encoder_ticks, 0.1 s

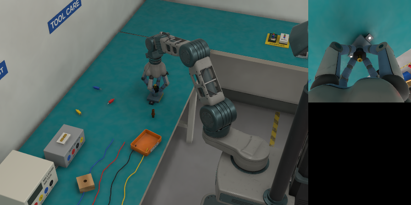R joints 15 21 33 83 0 64 147, 580 -304 64, -1 0 -100, -100 6 1, 37, tips 0 -28 157, 28 0 157, 0 28 157, -28 0 157. Torso joints 488. Camera 83 1128 1275, 25 -71 -65, -94 -33 0
2216,2288,2423,2997,2053,2775,3726,37,0,-28,157,28,0,157,0,28,157,-28,0,157,488

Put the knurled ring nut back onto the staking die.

2216,2288,2423,2999,2054,2772,3724,48,0,-34,157,34,0,158,0,34,157,-33,0,157,488
